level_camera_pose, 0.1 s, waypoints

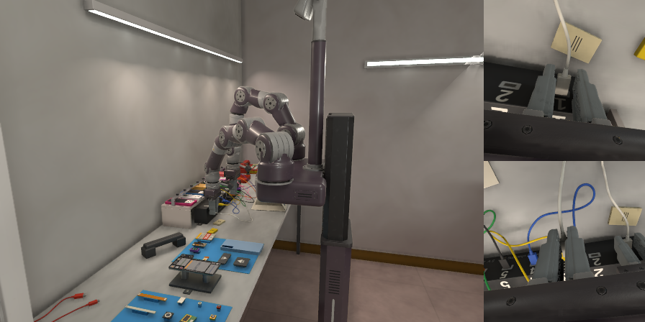R -50 476 1550, 0 100 0, -29 0 -96, 10. L -147 552 1469, 1 100 0, -29 0 -96, 24. Base. Camera 1408, 0 20 98, 100 1 0
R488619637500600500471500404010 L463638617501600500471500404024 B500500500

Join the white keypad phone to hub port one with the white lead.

R488619637500600500471500404000 L463637617500600500471500404024 B500499500
